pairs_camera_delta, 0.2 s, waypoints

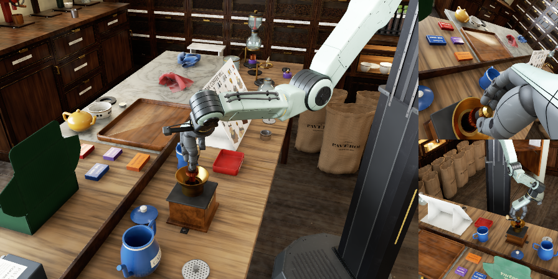R -54 62 1055, 0 86 52, -23 -50 83, 24, tips 20 33 148, 31 77 150, 8 77 150, -13 48 79. Base. Camera 817, 0 -86 -52

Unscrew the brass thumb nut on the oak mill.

position x=+2 y=+0 z=+0 rotation rx=+0.0 ry=-0.1 rz=+0.0 grip=-7 thumb thumb_x=+0 thumb_y=+2 thumb_z=+1 index index_x=+0 index_y=-5 index_z=+0 middle middle_x=+0 middle_y=-5 middle_z=+0 ring ring_x=+0 ring_y=+1 ring_z=-1 | base forward=+0 left=+0 turn_left=+0.0
